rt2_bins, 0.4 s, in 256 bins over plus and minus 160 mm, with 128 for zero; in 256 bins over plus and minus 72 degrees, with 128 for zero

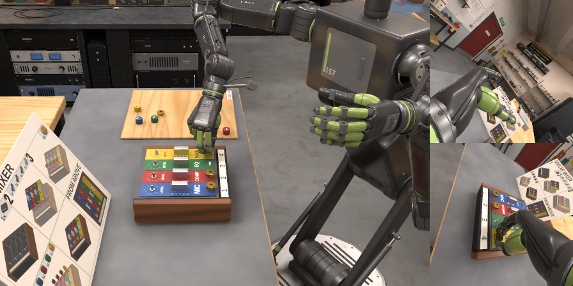R 448 -133 95, -2 1 -100, 85 53 -1, 17, tips 14 30 124, 24 62 125, 6 63 125, -10 41 56, -22 42 51. L 469 254 419, 63 -77 9, -76 -64 -13, 96, tips 15 12 123, 21 -106 124, 4 -106 125, -13 -107 122, -28 -104 102. Base. Camera 1007 710 782, -47 -69 -55, -83 56 2

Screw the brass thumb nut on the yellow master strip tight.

0 129 127 128 127 128 53 249 129 128 128 128 128 128 128 128 128 128 129 127 128 128 128 128 128 128 128 128 128 0 128 128 128 128 128 128 128 128 128 128 128 128 128 128 128 128 128 128
